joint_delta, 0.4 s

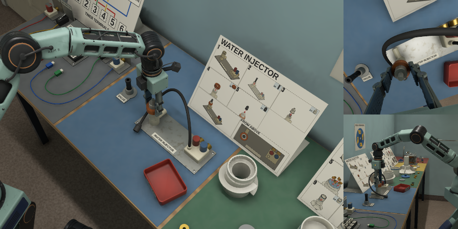R joints 12 50 -37 71 30 69 163, 543 -322 105, 0 1 -100, -54 -84 -1, 49. Torso joints 279. Base. Camera -175 -672 1149, 55 21 -81, 37 -93 0

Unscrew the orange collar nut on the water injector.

R518492535497469494344490 B500500500
